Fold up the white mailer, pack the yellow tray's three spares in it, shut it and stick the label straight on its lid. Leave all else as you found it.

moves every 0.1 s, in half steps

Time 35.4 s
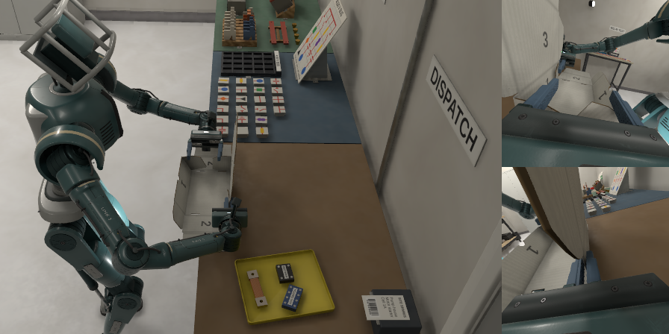C541 R494793547497522597600500503006e430762461 L470783587498504400400500502091e401780668

L521512496500500500482
L520514498
L518514500500500500482
L514514502
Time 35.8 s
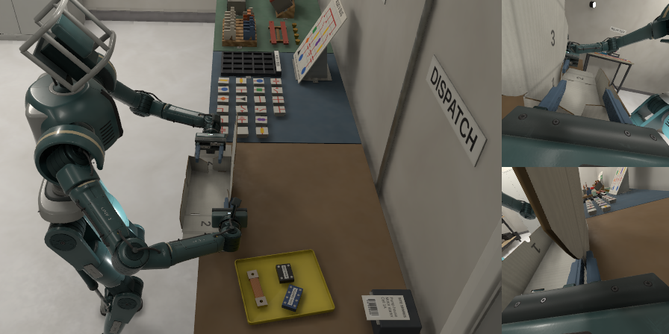C541 R494793547497523597600500503006e430762461 L474785587498503400400500502065e404780665

L508512501
L506512501
hold
hold
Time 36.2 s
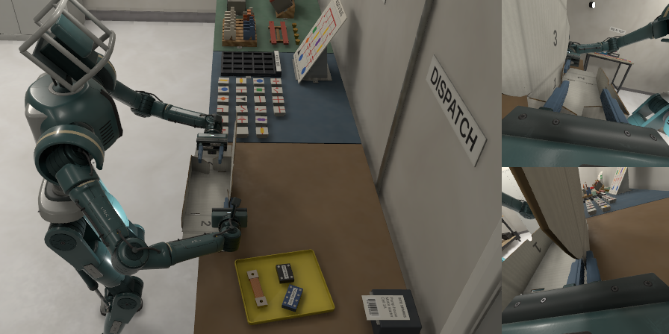C541 R494793547497523597600500503006e430762461 L475785587498503400400501502059e405780665

hold
R500500502502500500516
hold
hold
hold
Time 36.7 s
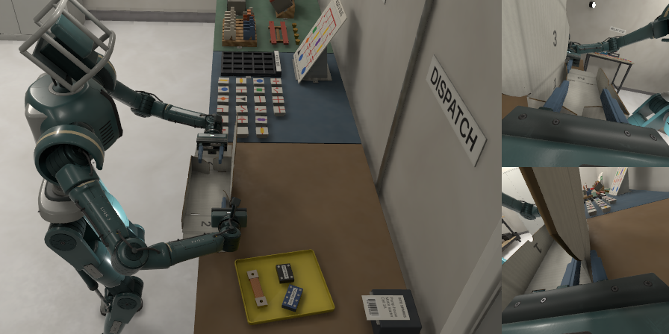C541 R493792547497522597600500503022e430762461 L475785587498503400400501502060e405780665

hold
hold
R502500496498502500513
R503500488498508500500
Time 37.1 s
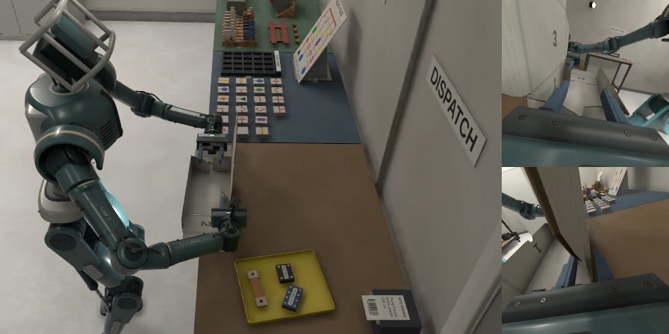C541 R493792546498523597600500502035e430762461 L475785587498503400400501502060e405780665

R503500476496510502517e485482474
R498502464492506501500
R492500451486502500516
R481502439482500500500
